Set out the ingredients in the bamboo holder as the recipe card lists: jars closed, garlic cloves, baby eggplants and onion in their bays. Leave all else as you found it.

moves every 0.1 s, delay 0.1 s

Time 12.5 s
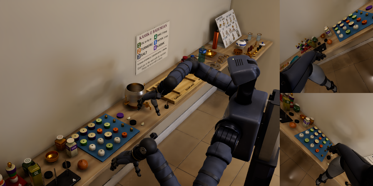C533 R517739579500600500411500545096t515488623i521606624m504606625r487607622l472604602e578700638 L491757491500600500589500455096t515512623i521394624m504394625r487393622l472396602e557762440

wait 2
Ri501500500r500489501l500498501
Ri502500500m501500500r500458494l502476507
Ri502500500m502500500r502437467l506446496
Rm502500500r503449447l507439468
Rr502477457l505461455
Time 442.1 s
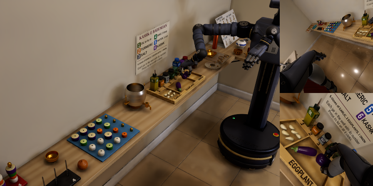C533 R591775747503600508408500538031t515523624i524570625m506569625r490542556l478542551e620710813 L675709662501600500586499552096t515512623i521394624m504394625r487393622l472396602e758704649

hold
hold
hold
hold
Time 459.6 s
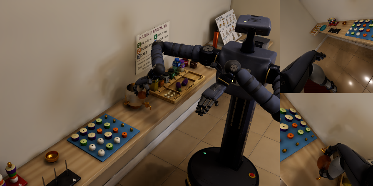C533 R510753647503600508408500538048t515513624i523576626m506576625r490543556l478542551e538704714 L588708548500600500586500551096t515512623i521394624m504394625r487393622l472396602e671704534

B427500500
B426500500
B426500499
B427500499
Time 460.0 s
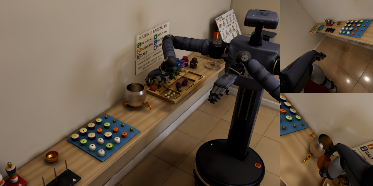C533 R530753673503600508408500538048t515513624i523576626m506576625r490543556l478542551e557704740 L607708574500600500586500551096t515512623i521394624m504394625r487393622l472396602e690704560

B427500499
B428500499
B429500500
B430500500
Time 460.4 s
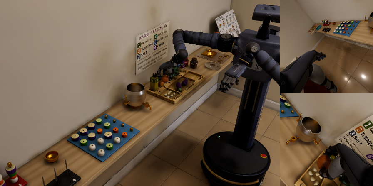C533 R550753699503600508408500538048t515513624i523576626m506576625r490543556l478542551e577704766 L627708600500600500586500551096t515512623i521394624m504394625r487393622l472396602e710704585

B431500500
B434500499
B436500499
B438500499
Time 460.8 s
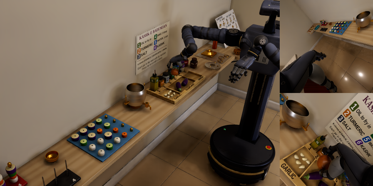C533 R569753724503600508408500539048t515513624i523576626m506576625r490543556l478542551e596704791 L646708624500600500586500551096t515512623i521394624m504394625r487393622l472396602e729704610

B441500500
B444500500
B447500500
B450500499
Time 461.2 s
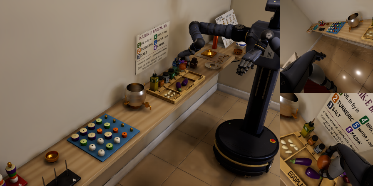C533 R585753745503600508408500539048t515513624i523576626m506576625r490543556l478542551e612704812 L662708646500600500586500551096t515512623i521394624m504394625r487393622l472396602e745704631

B454500499
B458500500
B462500500
B465500500
